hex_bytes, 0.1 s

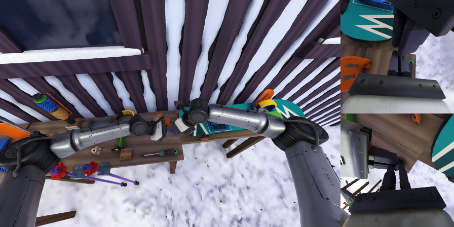R 34 508 252, -42 91 -4, 73 36 58, 13. L 3 533 256, 81 59 9, 11 1 -99, 3. Base. Head -6 55. Camera 662, 0 82 57, 100 0 0

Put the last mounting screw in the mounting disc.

800800800800800800FEB8008008008008008008A7800800800800800
